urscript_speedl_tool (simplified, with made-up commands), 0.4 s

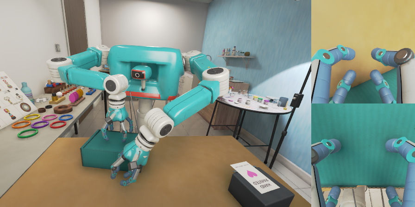R -137 323 519, 0 100 2, -65 -1 76, 94, tips 0 -47 123, 47 0 123, 0 61 123, -60 0 123. L -89 370 355, -52 85 -12, -66 -48 -58, 34, tips 0 24 123, 24 0 123, 0 -24 123, -24 0 123. Base. Camera 425, 2 32 95, 100 -6 0

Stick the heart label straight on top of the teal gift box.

right: speedl(in_tool([0.033, -0.004, -0.081, 0.01, 0.07, -0.82]), a=5)
right: rq_move(87)
right: set_thumb([0.000, -0.009, 0.001])
right: set_index([-0.011, 0.000, -0.001])
right: set_middle([0.000, -0.021, 0.000])
right: set_ring([0.020, 0.000, 0.000])
left: speedl(in_tool([0.104, -0.148, -0.178, -0.57, 0.34, 0.38]), a=5)
left: rq_move(186)
left: set_thumb([0.000, 0.000, 0.000])
left: set_index([0.000, 0.000, 0.000])
left: set_middle([0.000, 0.000, 0.000])
left: set_ring([0.000, 0.000, 0.000])
set_base([0.000, 0.000, 0.000])
